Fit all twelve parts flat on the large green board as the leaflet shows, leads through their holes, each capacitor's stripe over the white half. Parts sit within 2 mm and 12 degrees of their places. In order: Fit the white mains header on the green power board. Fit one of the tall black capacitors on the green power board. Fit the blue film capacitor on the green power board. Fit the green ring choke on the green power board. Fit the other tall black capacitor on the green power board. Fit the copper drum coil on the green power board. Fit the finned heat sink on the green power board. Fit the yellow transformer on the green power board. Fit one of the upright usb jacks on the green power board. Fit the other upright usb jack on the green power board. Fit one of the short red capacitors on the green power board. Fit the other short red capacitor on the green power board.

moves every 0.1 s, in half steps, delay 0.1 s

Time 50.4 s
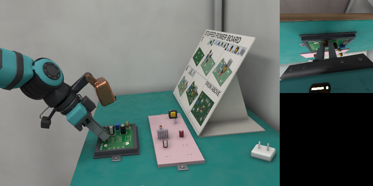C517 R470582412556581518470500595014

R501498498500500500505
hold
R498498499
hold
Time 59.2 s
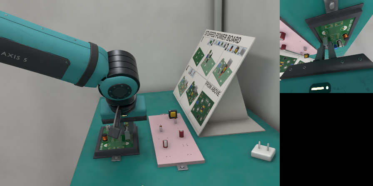C517 R485580413497582557400500496012

hold
hold
R498498500500500500510
R498498500500500500505
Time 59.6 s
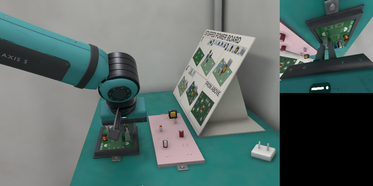C517 R485581413497582557400500496012

hold
hold
hold
hold
R500480498
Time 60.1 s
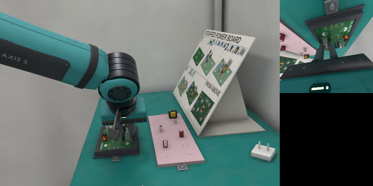C517 R485581413497582557400500496017

R500464498
R498452498
R500454502
R511466513494500500500
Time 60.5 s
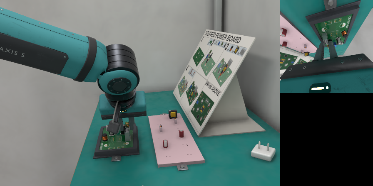C517 R485575413497582557400500496017

R529478527486500499522
R552484550474500499500
R571486569466500498500
R586488586458500498500
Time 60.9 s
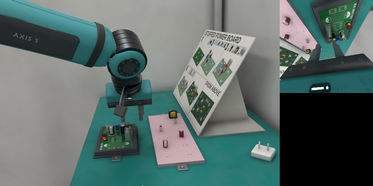C517 R492572420497588547400499495039

R596490595452500496500
R601496599450500496500
R601502599450500496500
R592514589454500496500
